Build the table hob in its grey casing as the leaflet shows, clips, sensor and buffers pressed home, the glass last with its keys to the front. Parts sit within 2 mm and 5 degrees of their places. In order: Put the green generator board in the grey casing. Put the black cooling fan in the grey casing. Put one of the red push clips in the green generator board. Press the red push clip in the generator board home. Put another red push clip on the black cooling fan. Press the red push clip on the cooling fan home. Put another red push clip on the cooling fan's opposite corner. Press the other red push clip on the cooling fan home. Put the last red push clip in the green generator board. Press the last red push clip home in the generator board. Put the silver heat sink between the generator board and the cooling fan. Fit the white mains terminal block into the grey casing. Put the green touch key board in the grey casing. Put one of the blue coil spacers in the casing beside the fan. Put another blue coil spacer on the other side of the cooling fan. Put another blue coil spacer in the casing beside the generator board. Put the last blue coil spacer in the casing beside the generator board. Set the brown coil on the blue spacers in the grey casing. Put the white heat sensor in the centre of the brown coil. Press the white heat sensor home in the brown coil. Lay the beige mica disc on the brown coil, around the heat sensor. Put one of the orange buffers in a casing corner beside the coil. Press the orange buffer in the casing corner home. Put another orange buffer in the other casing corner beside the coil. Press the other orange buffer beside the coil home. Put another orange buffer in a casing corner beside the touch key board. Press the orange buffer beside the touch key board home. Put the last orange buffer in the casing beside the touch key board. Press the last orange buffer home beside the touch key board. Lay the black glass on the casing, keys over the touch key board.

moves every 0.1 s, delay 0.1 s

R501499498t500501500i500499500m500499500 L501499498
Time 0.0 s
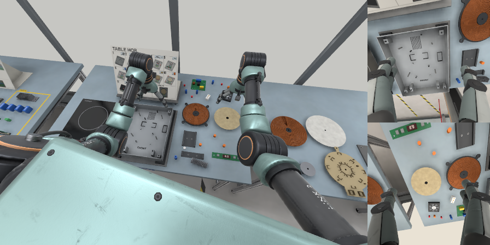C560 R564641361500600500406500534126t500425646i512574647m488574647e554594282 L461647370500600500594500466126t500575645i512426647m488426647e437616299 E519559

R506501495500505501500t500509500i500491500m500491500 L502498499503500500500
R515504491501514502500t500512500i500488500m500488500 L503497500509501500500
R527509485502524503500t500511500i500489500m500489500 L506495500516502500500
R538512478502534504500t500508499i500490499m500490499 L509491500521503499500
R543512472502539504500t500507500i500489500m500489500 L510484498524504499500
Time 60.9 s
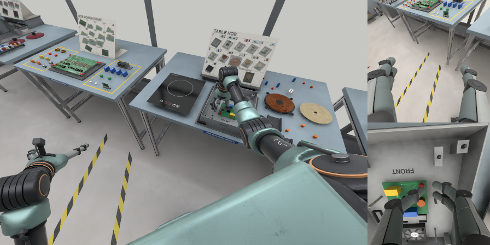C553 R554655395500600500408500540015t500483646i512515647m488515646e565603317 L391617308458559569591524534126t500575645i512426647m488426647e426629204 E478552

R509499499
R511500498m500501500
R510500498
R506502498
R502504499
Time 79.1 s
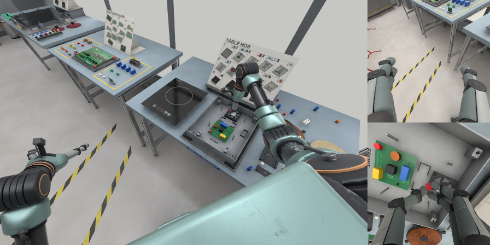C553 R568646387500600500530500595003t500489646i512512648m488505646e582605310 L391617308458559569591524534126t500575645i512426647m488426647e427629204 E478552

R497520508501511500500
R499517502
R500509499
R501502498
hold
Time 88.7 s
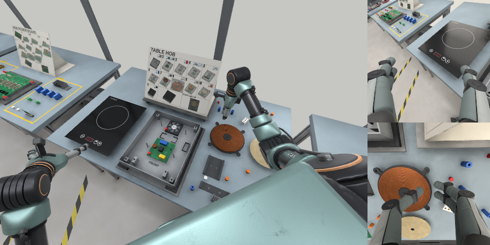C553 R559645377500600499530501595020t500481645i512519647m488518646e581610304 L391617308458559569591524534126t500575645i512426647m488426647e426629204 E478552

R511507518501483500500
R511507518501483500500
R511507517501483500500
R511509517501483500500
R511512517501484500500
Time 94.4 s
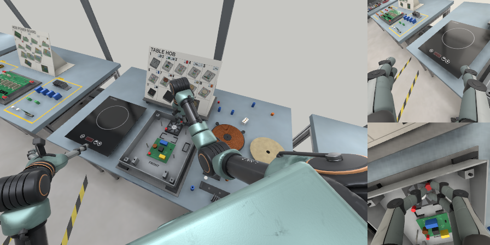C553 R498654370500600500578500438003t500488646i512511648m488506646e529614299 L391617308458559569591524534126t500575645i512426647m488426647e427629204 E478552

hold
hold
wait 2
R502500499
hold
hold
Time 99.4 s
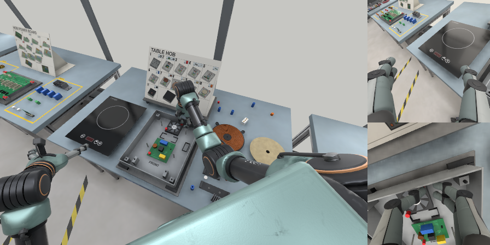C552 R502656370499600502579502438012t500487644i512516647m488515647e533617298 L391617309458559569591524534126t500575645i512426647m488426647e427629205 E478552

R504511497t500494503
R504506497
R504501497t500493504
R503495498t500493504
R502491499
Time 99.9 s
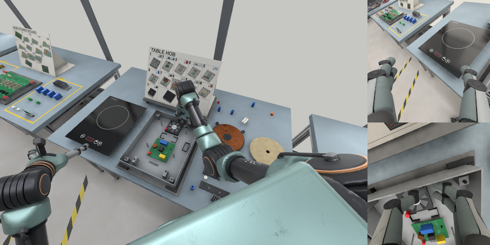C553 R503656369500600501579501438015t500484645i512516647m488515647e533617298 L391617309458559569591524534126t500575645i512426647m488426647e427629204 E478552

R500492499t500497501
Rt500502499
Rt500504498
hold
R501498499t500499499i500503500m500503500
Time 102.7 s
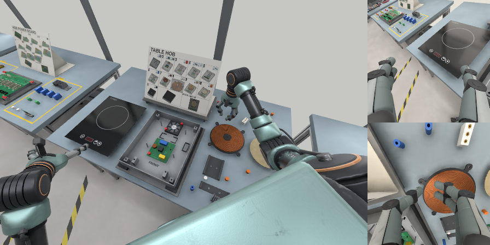C553 R557645373500600500579500438021t500480646i512519647m488518647e582611302 L391617308458559569591524534126t500575645i512426647m488426647e426629204 E478552

hold
hold
B503497500
B511488501
B522477502
B531468503
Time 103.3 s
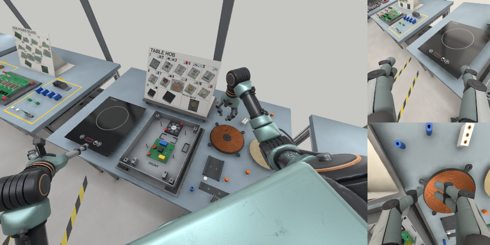C552 R557644374500600500579500438021t500480646i512519647m488518647e584612307 L391617309458559570591524534126t500575645i512426647m488426647e428629209 E478552

R504504506 B535465503
B532468503
B524475503
B512487502
hold
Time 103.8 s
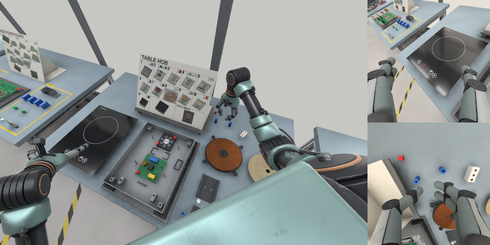C553 R556646372499600499579500438021t500480646i512519647m488518647e582611299 L391617307458559569591525534126t500575645i512426647m488426647e425629200 E478552

hold
hold
hold
hold
hold
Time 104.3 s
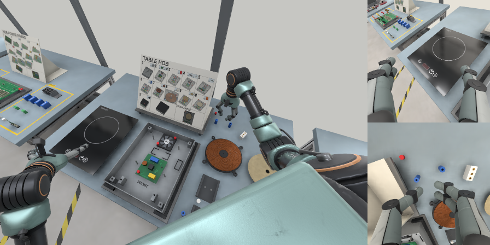C553 R557644374500600500579500438021t500480646i512519647m488518647e582611303 L391617309458559569591524534126t500575645i512426647m488426647e427629205 E478552

hold
hold
hold
R501501505500486500500
R502504512500472500500
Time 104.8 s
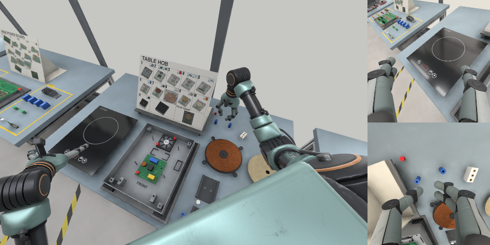C553 R557645374500600500580500440021t500480646i512519647m488518647e582611303 L391617308458559569591524534126t500575645i512426647m488426647e427629204 E478552

R502504514500467500500
R502504513500466500500
R502503513501466500500
R503503512501467500500
R503503512501466500500
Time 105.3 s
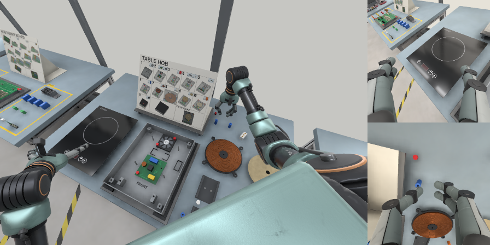C553 R558647381500600499600500499021t500480646i512519647m488518647e577609308 L391617308458559569591524534126t500575645i512426647m488426647e426629204 E478552

R502504513501467500500
R502505513500466500500
R502505513500466500500
R501507513501466500500
R499510514501468500500
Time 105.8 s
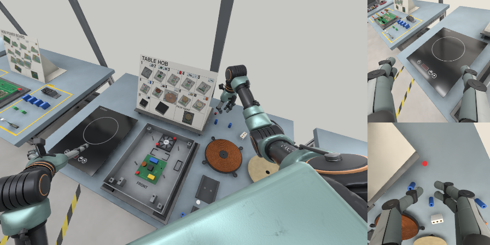C553 R560651389500600499582501557021t500480646i512519647m488518647e573606312 L391617308458559569591524534126t500575645i512426647m488426647e426629204 E478552

R497513510501478500500
R495515505501489500500
R496510501
hold
hold
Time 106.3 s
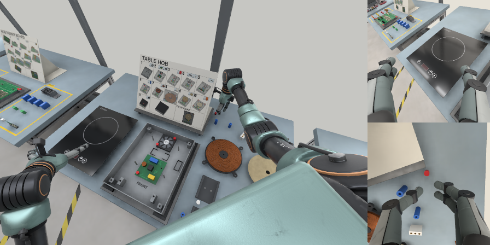C553 R558657393500600500563500577021t500480646i512519647m488518647e569605314 L391617308458559569591524534126t500575645i512426647m488426647e427629204 E478552

hold
hold
hold
R494505503500499499500
R488511507
R487515506500500500500
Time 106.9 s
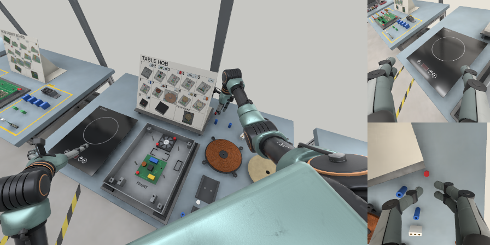C553 R556659394500600500563500578021t500480646i512519647m488518647e566604316 L391617308458559569591524534126t500575645i512426647m488426647e426629204 E478552

R492516503
R497510501
hold
R500499499
hold
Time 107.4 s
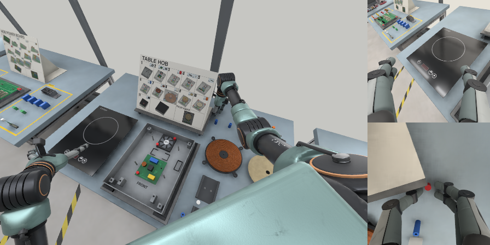C553 R553664396500600500563500578021t500480646i512519647m488518647e563603317 L391617308458559569591524534126t500575645i512426647m488426647e426629204 E478552

Rt500505500i500495500m500496500
Rm500495500
Rt500505500i500495500m500495500
Rt500505500i500494500m500495500
Rt500505500i500495500m500495500
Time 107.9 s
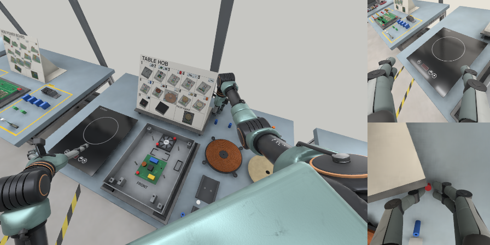C553 R553664396500600500563500578012t500485646i512514647m488514647e563603317 L391617308458559569591524534126t500575645i512426647m488426647e427629204 E478552

Rt500505500i500494500m500495500
Rt500500499i500499500m500495500
Rt500499499m500495500
Rm500495500
Rt500506499i500495498m500499499
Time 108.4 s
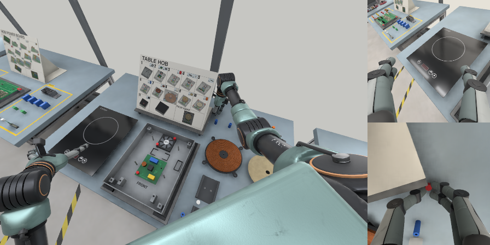C553 R553664396500600500563500578006t500486645i512512648m488507647e563603317 L391617308458559569591524534126t500575645i512426647m488426647e427629204 E478552

R501497498t500507498i500494498m500499498
R504490497
R509482495i500494498
R514473492t500504499i500493498
R518467490
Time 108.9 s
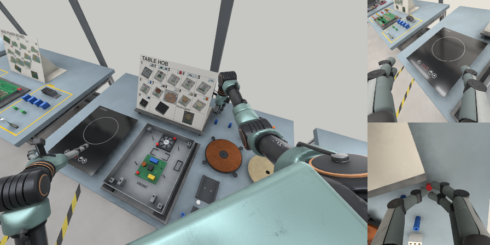C553 R556659395500600500563500578003t500489645i512512648m488505645e568604315 L391617308458559569591524534126t500575645i512426647m488426647e427629204 E478552

R520468488
R519471487
R515479488
R512484490
R507492494
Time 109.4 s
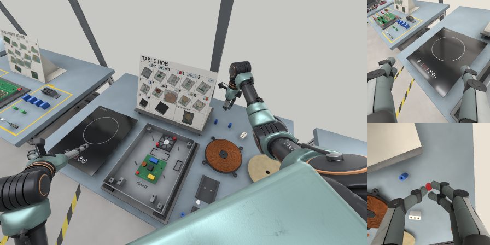C553 R565645389500600500563499578003t500489646i512512648m488505645e579604312 L391617308458559569591524534126t500575645i512426647m488426647e426629204 E478552

R503496497
hold
hold
hold
B497504498
B492512494
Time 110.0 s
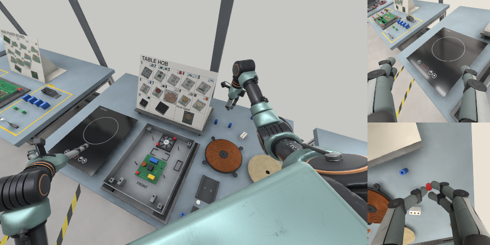C553 R566644388500600500563500578003t500489646i512512648m488505645e579604311 L391617308458559569591524534126t500575645i512426647m488426647e426629203 E478552

R499498497 B485521489
B479529484
B474536481
B470542478
B467548475
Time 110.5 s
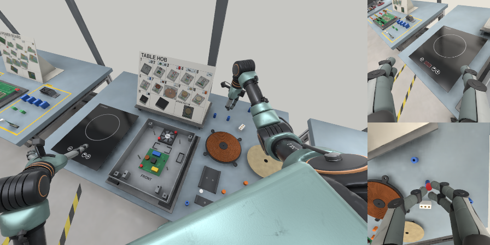C553 R566644388500600500563500578003t500489646i512512648m488505645e579604308 L391617308458559569591524534126t500575645i512426647m488426647e424629201 E478552

B465551473
B462555471
B462556471
B461556470
B463553472
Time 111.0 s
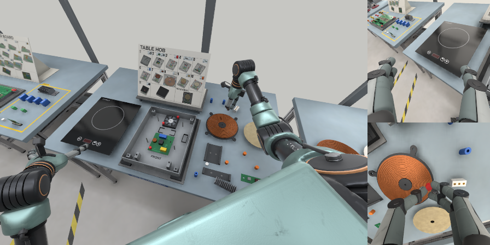C553 R566644388500600500563500578003t500489646i512512648m488505645e579604308 L391617308458559569591524534126t500575645i512426647m488426647e424629202 E478552

B464551473
B468547475
B472541478
B476534482
B481527486
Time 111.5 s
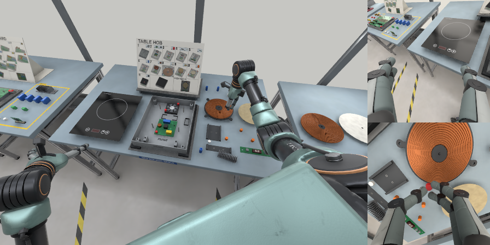C552 R566644389500600500563500578003t500489646i512512648m488505645e579604311 L391617309458559569591524534126t500575645i512426647m488426647e426629204 E478552

B487518490
B493509495
hold
hold
hold
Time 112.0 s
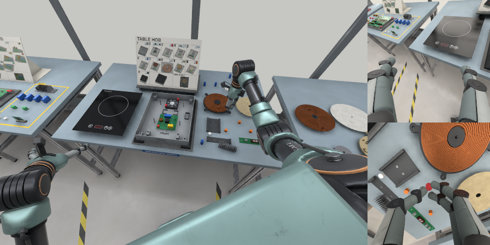C553 R566644389500600500563500578003t500489646i512512648m488505645e580604313 L391617309458559569591524534126t500575645i512426647m488426647e427629205 E478552

hold
hold
hold
hold
hold
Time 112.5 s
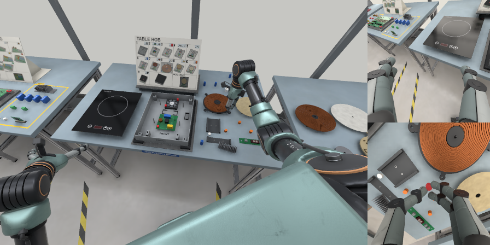C553 R566644388500600500563500578003t500489646i512512648m488505645e580604312 L391617308458559569591524534126t500575645i512426647m488426647e427629204 E478552

hold
hold
R489498497500499500500
R477498496500498500500
R466499495500496500500
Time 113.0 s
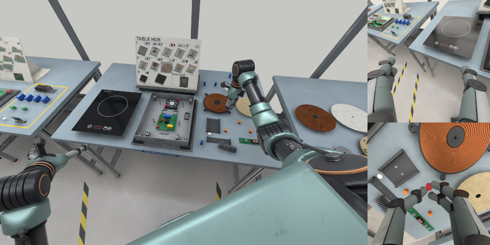C553 R563644388500600500562500578003t500489646i512512648m488505645e576605312 L391617308458559569591524534126t500575645i512426647m488426647e426629204 E478552

R457499494500495500500
R451498494500495500500
R449498494500495500500
R448499493500495500500
R449499493500495500500
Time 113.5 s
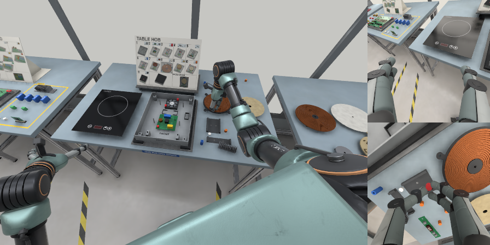C553 R539644385500600500555500584003t500489646i512512648m488505645e557609312 L391617308458559569591524534126t500575645i512426647m488426647e427629204 E478552

R450498493500494500500
R448499493500494500500
R448499493501495500500
R448499493501495500500
R449500494500494501500
